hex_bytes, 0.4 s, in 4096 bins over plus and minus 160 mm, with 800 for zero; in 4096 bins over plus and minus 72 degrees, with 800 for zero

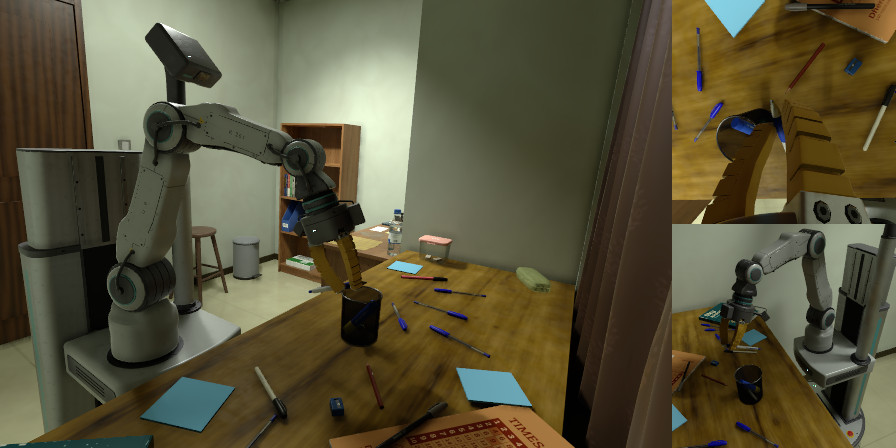R 39 247 626, 39 92 -11, -51 12 -85, 17. Camera 403, 1 21 98, 100 -5 0

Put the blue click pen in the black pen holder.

A2A48F6D38F7A496F6DDB
